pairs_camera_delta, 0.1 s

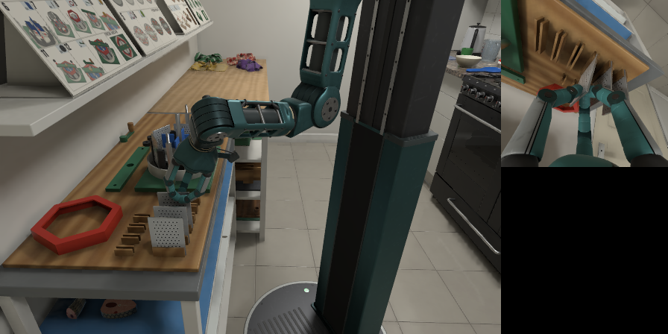R -160 65 747, -41 80 45, -2 48 -87, 0, tips 0 -11 152, 6 3 152, -6 3 151. Base. Camera 527, 0 -88 -47

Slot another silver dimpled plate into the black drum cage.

position x=-2 y=-25 z=-6 grip=+19 thumb thumb_x=+0 thumb_y=+22 thumb_z=-13 index index_x=-24 index_y=-14 index_z=-20 middle middle_x=+24 middle_y=-14 middle_z=-19
